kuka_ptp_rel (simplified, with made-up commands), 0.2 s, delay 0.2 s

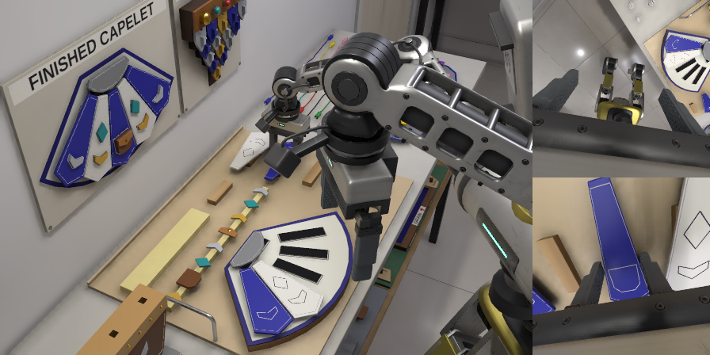R joints 51 99 -72 80 -80 71 -70, 284 -632 860, 0 0 -100, 77 -64 0, 50. L joints 157 10 -129 63 -25 108 -141, 393 95 1299, 0 0 -100, 0 -100 0, 110. Torso joints 383. Base. Camera 587 583 1800, -16 -76 -63, -98 21 0

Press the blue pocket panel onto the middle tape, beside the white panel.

R: PTP_REL {A1 0.36, A2 1.47, A3 2.47, A4 4.93, A5 -1.10, A6 2.81, A7 8.56}
R: GRIP(44.6)
